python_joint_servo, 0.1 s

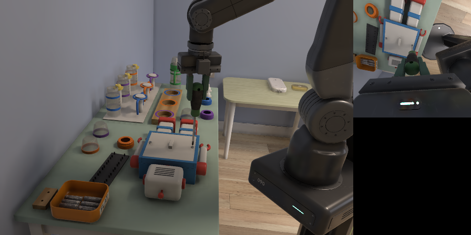R joints 38 12 106 0 62 -110, 285 -260 255, 0 0 -100, -95 32 0, 31. Torso joints 430. Base. Camera 776 386 585, -49 -75 -45, -85 53 4
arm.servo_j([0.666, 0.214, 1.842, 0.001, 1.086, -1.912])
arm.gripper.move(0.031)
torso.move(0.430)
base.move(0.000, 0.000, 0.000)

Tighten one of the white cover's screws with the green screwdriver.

arm.servo_j([0.664, 0.223, 1.852, 0.001, 1.067, -1.892])
arm.gripper.move(0.021)
